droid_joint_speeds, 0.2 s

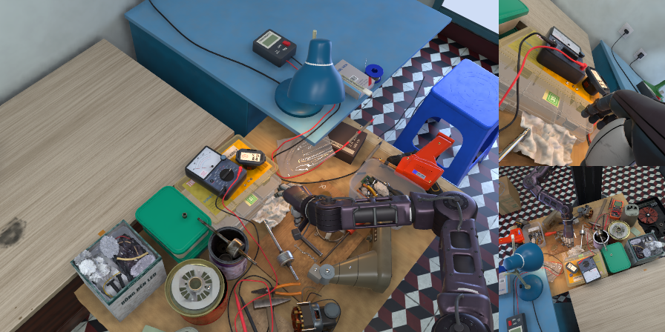R joints 58 67 -76 108 27 -60 76, 534 -317 112, 16 -5 -98, 94 -30 17, 81, tips 13 -7 104, 18 87 105, 3 89 105, -10 86 102, -24 86 87. Torso joints 540. Camera 246 240 1244, 33 -44 -84, -76 -65 4

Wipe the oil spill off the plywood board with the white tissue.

[-0.07, -0.11, -0.01, -0.15, -0.09, 0.07, 0.03, 0.11, 0.000, 0.010, -0.005, 0.000, -0.026, 0.000, 0.000, -0.026, 0.000, 0.000, -0.014, 0.000, 0.000, 0.002, 0.001, 0.000]
